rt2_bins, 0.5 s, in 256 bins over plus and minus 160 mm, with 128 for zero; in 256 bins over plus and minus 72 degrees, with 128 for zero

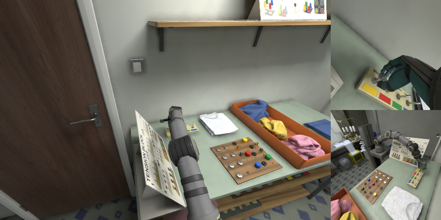R 704 -89 873, 0 0 -100, 98 -19 0, 21, tips 12 22 104, 20 55 105, 5 56 105. Base. Camera 26 135 1483, 80 -22 -56, -27 -96 0

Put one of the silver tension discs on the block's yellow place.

0 129 127 126 128 128 128 235 128 128 128 128 128 128 128 128 128 128 128 128
